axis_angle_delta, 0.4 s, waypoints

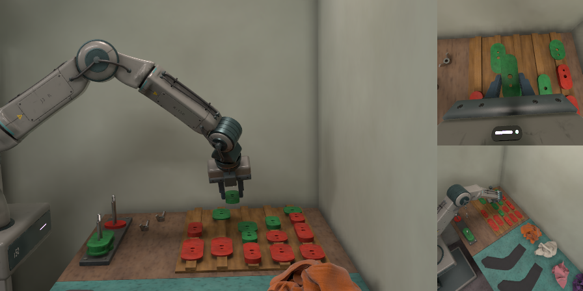R 675 204 100, 6 58 -82, 100 -1 7, 37. Base. Camera 655 -1321 478, -1 99 -16, 100 0 -3

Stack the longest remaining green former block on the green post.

position: -13.4 -9.8 1.8; rotation: -0.21 0.88 0.43 0.6; gripper: 2.8
base: 0.0 0.0 0.0
